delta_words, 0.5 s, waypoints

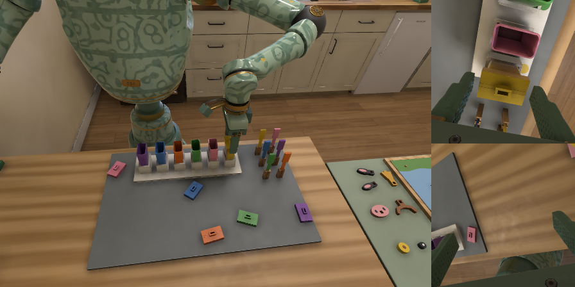R -535 381 415, 38 88 -29, -92 39 -1, 110. L 64 510 508, -2 100 0, -14 0 99, 65. Base. Camera 626, 3 72 70, 100 -4 0

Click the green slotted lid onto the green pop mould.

R right 0 tipaway 0 L right 12 up 31 near 52 ccw 18 open 3 B500500500
